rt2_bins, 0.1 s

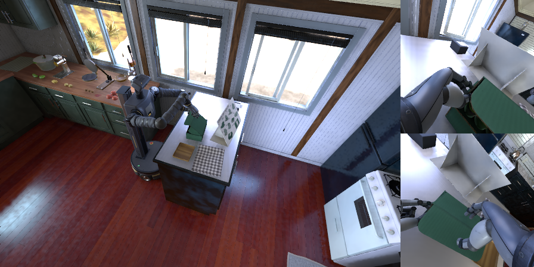R 565 -5 204, -17 -1 -99, 99 1 -17, 60, tips 15 9 124, 24 85 125, 6 84 125, -10 40 66, -21 39 60. L 572 106 110, 74 -49 -45, -56 -83 -1, 4, tips 14 -38 124, 28 -59 128, 6 -55 125, -10 -43 56, -22 -41 51. Base. Camera 885 -1241 1327, -13 67 -73, 97 23 4

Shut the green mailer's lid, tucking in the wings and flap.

0 128 128 128 128 128 128 95 128 128 128 128 128 128 128 128 128 128 128 128 128 128 128 128 128 128 128 128 128 255 128 128 128 128 128 128 128 128 128 128 128 128 128 128 128 128 128 128
